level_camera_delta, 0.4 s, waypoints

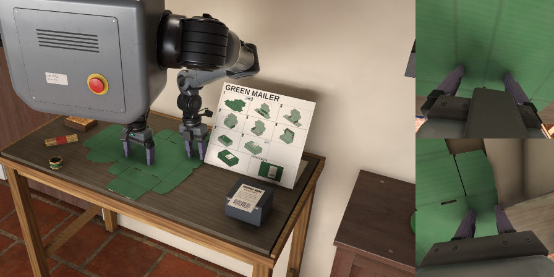R -23 890 1351, 14 99 -9, 84 -16 -52, 44. L -234 897 1339, 1 100 1, 85 0 -53, 94. Base. Camera 927, 1 52 85, 100 -2 0

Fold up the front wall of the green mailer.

R514504491499501497501 L496510497499501501501 B500500500
